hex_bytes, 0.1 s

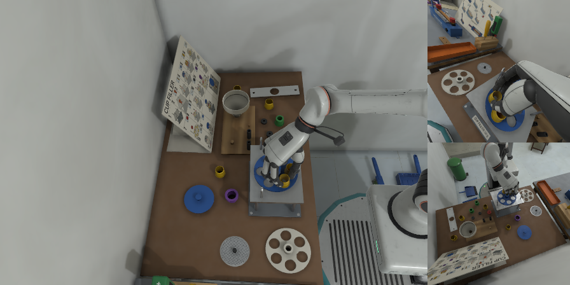R 137 1002 494, 6 98 -18, -93 -1 -36, 25, tips 21 43 177, 34 89 179, 8 90 177, -14 61 79, -31 59 72. Base. Camera 1173, -8 84 54, 100 10 0

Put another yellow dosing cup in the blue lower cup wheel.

8008008007F980880BE9A7F97B980D80782E80780081A807800800800800800800800800800
